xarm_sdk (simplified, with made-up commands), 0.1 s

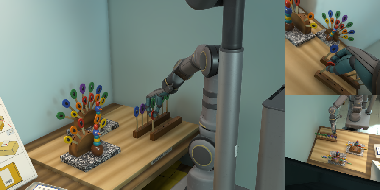R 384 -172 125, 0 17 -98, 100 0 0, 3, tips 13 32 105, 18 48 104, 4 48 104. Base. Camera -407 950 717, 56 -75 -35, -81 -59 -2
arm.set_servo_cartesian([383.7, -172.1, 124.9, 180.0, -10.0, 89.9])
arm.set_gripper_position(31)
arm.move_thumb(12.6, 32.3, 104.7)
arm.move_index(18.3, 48.1, 104.2)
arm.move_middle(3.8, 47.5, 103.8)
base.move(0.0, 0.0, 0.0)

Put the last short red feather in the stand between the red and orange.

arm.set_servo_cartesian([391.8, -157.9, 147.8, 180.0, -9.9, 89.8])
arm.set_gripper_position(0)
arm.move_thumb(12.1, 41.9, 101.6)
arm.move_index(17.3, 43.6, 102.6)
arm.move_middle(4.0, 43.3, 102.1)
base.move(0.0, -0.1, 0.0)
